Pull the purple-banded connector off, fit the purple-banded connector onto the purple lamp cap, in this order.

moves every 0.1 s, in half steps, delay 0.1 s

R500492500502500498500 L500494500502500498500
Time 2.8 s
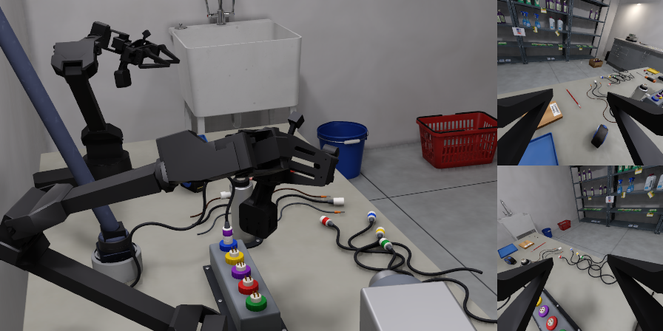C522 R522591486553534578582505443066 L447596690592525471472493404066

R500492502500500498500
R500492502498496494500
R500494506489488489500
R503494510481480481500
R503494514474470474500
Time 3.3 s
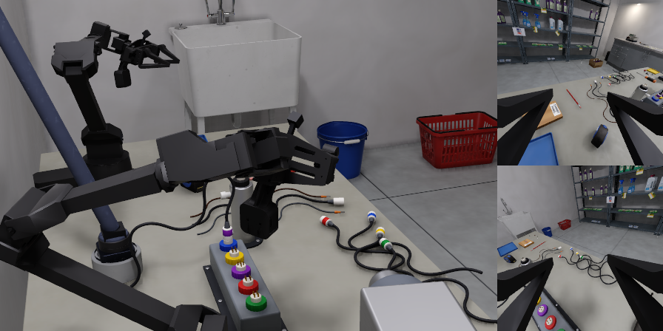C522 R522592487552534578583502444066 L446596690592525471472493404066

R503496518465460464500
R504498522459450455500
R504502530454440447500
R504504536450428439500
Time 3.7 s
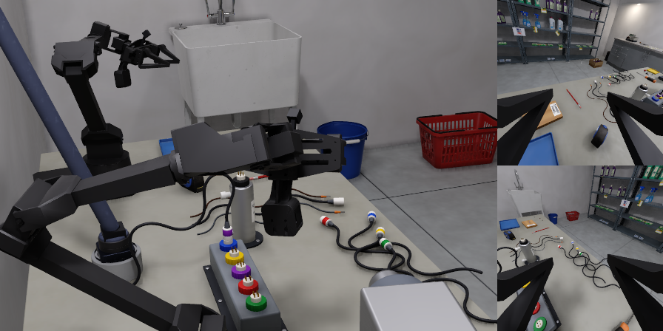C522 R522593489543541581590477464066 L446596690592525471472493404066

R505508542449418433500
R503512546451408425500
R502518552452396419500
R500524560456386413500
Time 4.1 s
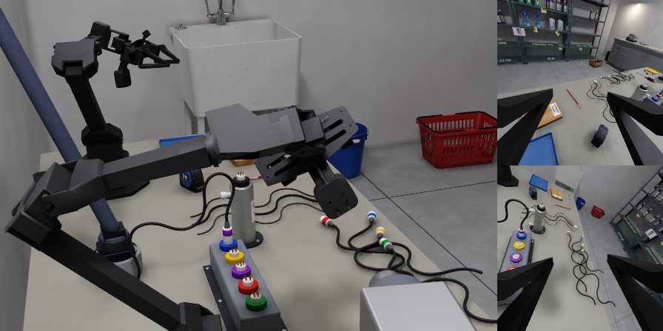C522 R523596495523553582579441516066 L446596690592525471472493404066

R497530568460376411500
R493536575468366408500
R487540579474358410500
R482546581482350411500
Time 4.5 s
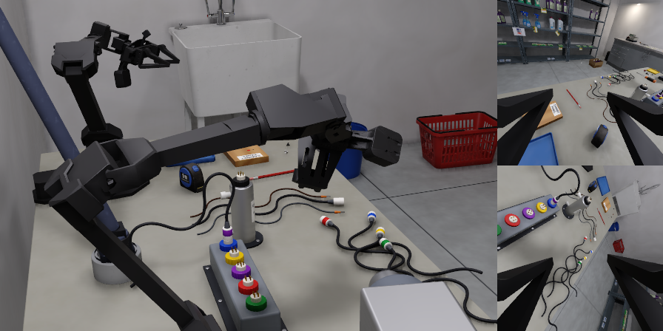C522 R522602506498567574511426567066 L446596690592525471472493404066

R474552586488346415500
R466556587494344420500
R458558587501344428500
R452560586506344437500
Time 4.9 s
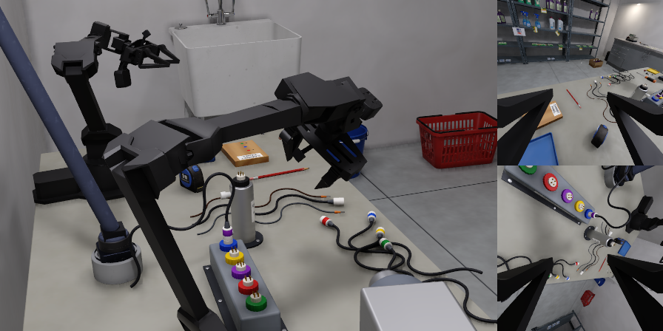C522 R518612519476580555424449540066 L446596690592525471472493404066

R447562582508348445500
R445560576511354453500
R443558568511362459500
R442554562512370467500
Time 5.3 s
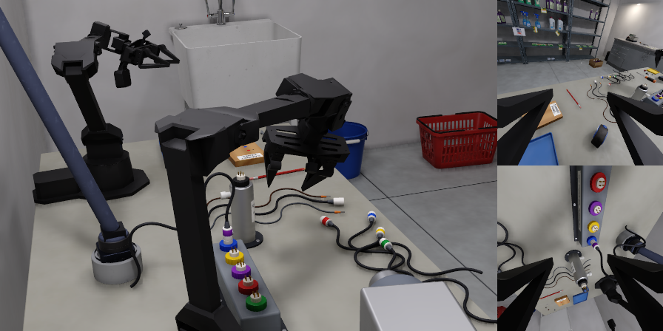C522 R510624532465589530411479458066 L446596690592525471472493404066

R444550554512384473500
R449544548511398479500
R455536539509414485500
R462528533507430489500
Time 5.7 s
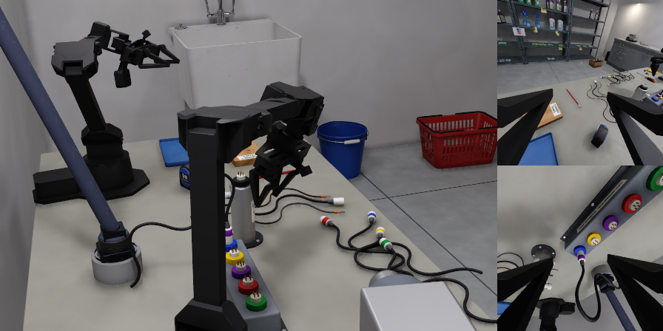C522 R500634540465593511459495409066 L446596690592525471472493404066

R472518524505446492500
R481508517506464494500
R491500513506480496500
hold
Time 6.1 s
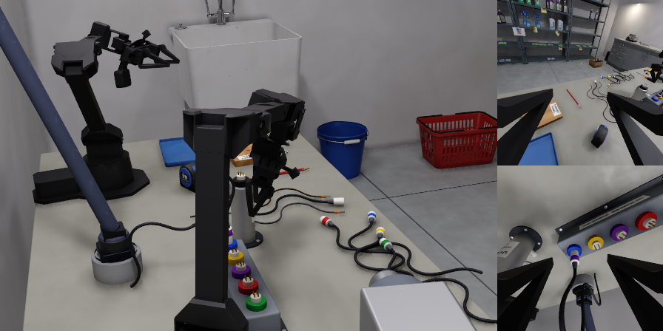C522 R495640544467595501492498400066 L446596690592525471472493404066

hold
hold
R489504509504498498469
R477518512504496498500
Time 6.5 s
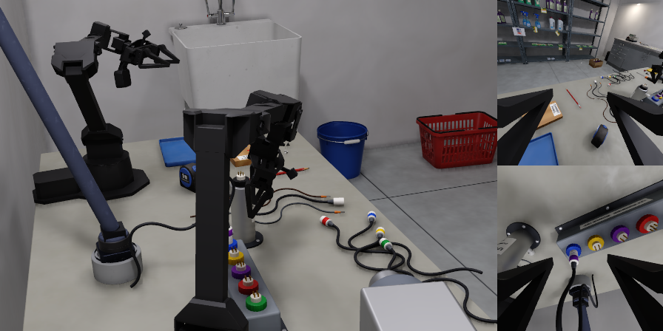C522 R494640544468595500496498400066 L446596690592525471472493404066

R461534515504494498500
R453544515504494496500
R453544513504494496500
R457542511506494496500
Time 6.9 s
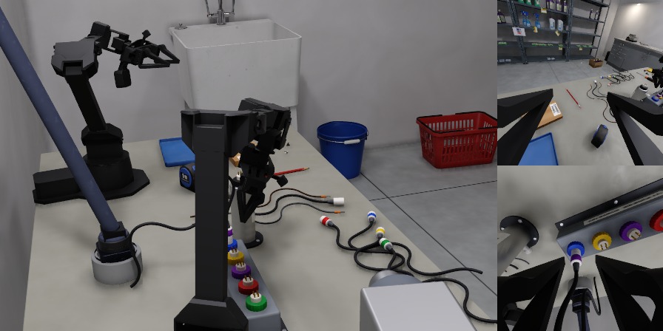C522 R489646546469595501498500400035 L446596690592525471472493404066

R464536508
R470530508
R474524506
R478516506
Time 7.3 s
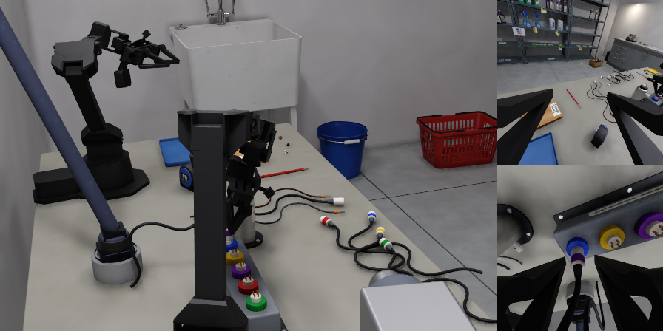C522 R483652547471596501501502400035 L446596690592525471472493404066

R484508503
hold
hold
hold
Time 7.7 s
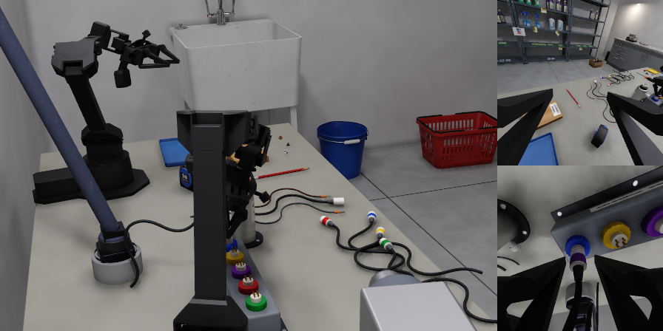C522 R481654547471596501501502400035 L446596690592525471472493404066

R494496502
hold
R494496502502500502465
hold
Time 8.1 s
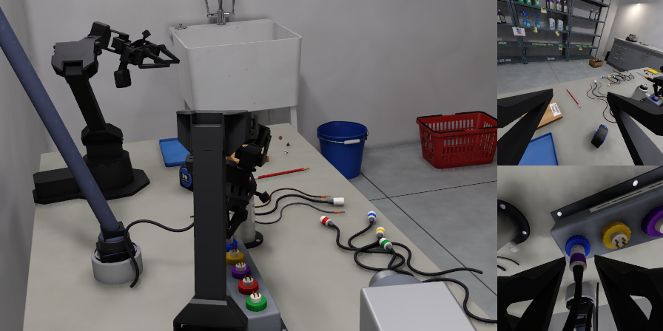C522 R481654547471596501501502400035 L446596690592525471472493404066

hold
hold
R496496498500498500500
hold
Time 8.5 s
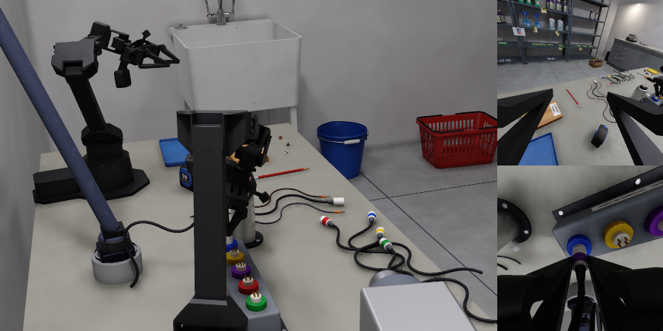C522 R481654548471596502500503400018 L446596690592525471472493404066

R496492502
R499484508502498500500
R501472512504498500500
R501456512508498497500
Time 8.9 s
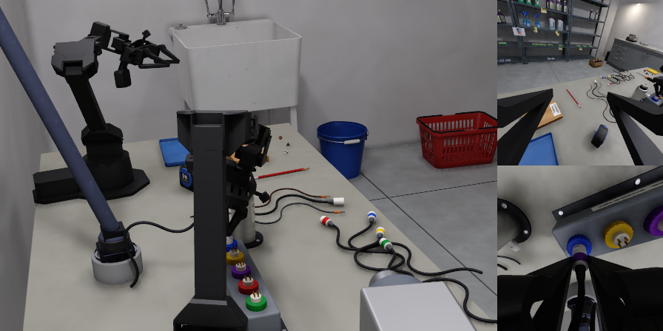C522 R481654548471596502501502400018 L446596690592525471472493404066

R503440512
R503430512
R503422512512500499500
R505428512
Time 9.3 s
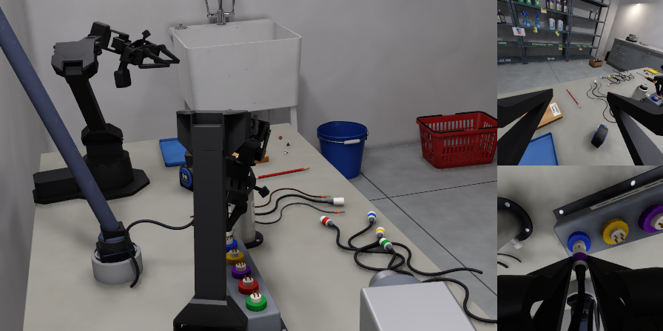C522 R481650548471596501501501400018 L446596690592525471472493404066

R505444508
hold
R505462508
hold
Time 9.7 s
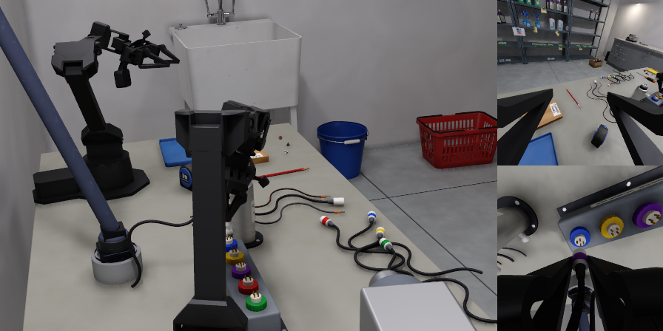C522 R481646548471596502501502400018 L446596690592525471472493404066

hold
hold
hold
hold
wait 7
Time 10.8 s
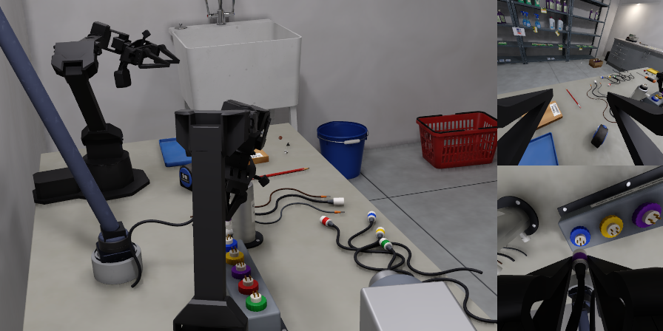C522 R481646548471596502501502400018 L446596690592525471472493404066

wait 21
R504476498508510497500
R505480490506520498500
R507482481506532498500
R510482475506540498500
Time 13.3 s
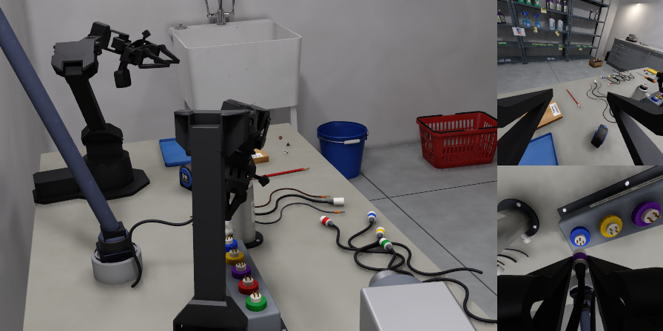C522 R481646548472596503497503400018 L446596690592525471472493404066

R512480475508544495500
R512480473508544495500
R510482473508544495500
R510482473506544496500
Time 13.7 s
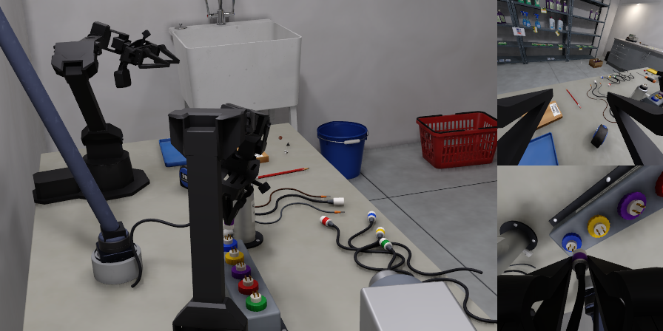C522 R483646544475596509474502404018 L446596690592525471472493404066

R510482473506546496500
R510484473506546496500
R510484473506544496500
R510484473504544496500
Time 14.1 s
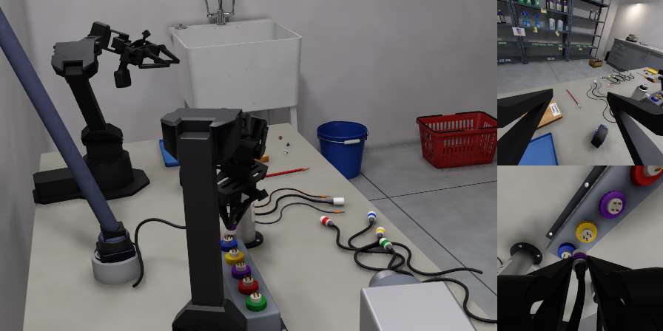C522 R484646539480597515449503414018 L446596690592525471472493404066

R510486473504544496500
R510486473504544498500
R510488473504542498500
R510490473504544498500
